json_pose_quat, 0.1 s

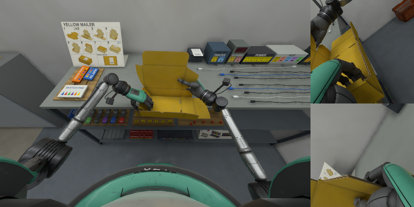R 528 -133 992, 26 96 14, 94 -22 -25, 0, tips 17 41 124, 22 53 121, 1 57 127, -14 61 123, -27 67 110. L 419 71 879, -6 -9 -99, 5 99 -9, 51, tips 15 -21 124, 21 -86 125, 4 -89 125, -13 -83 122, -27 -75 109. Base. Head 0 50. Camera 100 -1 1360, 60 0 -80, 0 -100 0
{"right": {"position": [0.528, -0.133, 0.992], "rotation": [0.532, -0.569, -0.330, -0.534], "gripper": 0.000, "thumb": [0.017, 0.041, 0.124], "index": [0.022, 0.053, 0.121], "middle": [0.001, 0.057, 0.127], "ring": [-0.014, 0.061, 0.123], "little": [-0.027, 0.067, 0.110]}, "left": {"position": [0.419, 0.071, 0.879], "rotation": [0.027, -0.024, -0.998, 0.045], "gripper": 0.051, "thumb": [0.015, -0.021, 0.124], "index": [0.021, -0.086, 0.125], "middle": [0.004, -0.089, 0.125], "ring": [-0.013, -0.083, 0.122], "little": [-0.027, -0.075, 0.109]}, "base": [0.000, 0.000, 0.000], "head": [-0.001, 0.874]}

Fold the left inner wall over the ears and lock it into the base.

{"right": {"position": [0.527, -0.130, 0.982], "rotation": [0.536, -0.575, -0.326, -0.525], "thumb": [0.017, 0.061, 0.115], "index": [0.020, 0.041, 0.114], "middle": [0.002, 0.051, 0.124], "ring": [-0.013, 0.056, 0.122], "little": [-0.028, 0.063, 0.109]}, "left": {"position": [0.420, 0.076, 0.874], "rotation": [0.041, -0.023, -0.998, 0.030], "gripper": 0.050, "thumb": [0.015, -0.023, 0.124], "middle": [0.004, -0.088, 0.125], "little": [-0.028, -0.073, 0.109]}, "head": [0.001, 0.873]}
